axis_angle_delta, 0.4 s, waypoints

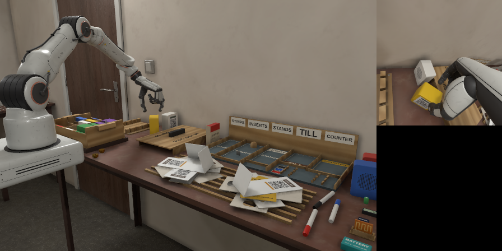R 790 189 153, -1 0 -100, 72 -69 -1, 42, tips 22 23 176, 22 110 178, 9 62 105, -14 57 94, -30 55 84. Base. Camera -318 -1016 470, 74 63 -25, 64 -76 -2

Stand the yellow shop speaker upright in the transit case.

position: 0.5 -0.3 -1.4; rotation: -0.19 -0.65 -0.73 1.0; gripper: 4.1; thumb: 0.0 0.0 0.0; middle: 0.0 0.0 -0.1; ring: 0.0 0.0 0.0; little: 0.0 0.0 0.0
base: 0.0 0.0 0.0
